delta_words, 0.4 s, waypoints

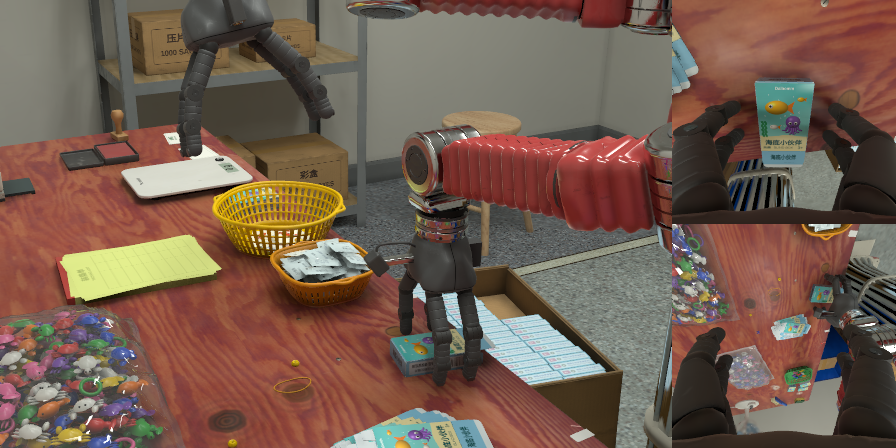R -87 243 867, 26 94 -23, 90 -15 40, 126, tips 18 -74 147, 18 74 146, -18 74 146, -18 -74 147. L 118 522 880, 0 100 1, -26 -1 97, 99, tips 18 58 147, 18 -57 147, -18 -57 147, -18 57 147. Camera 541, 0 38 92, 100 1 0

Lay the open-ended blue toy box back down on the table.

R right 0t500500500i500500500m500500500r500500500 L up 41 open 1t500500500i500500500m500500500r500500500
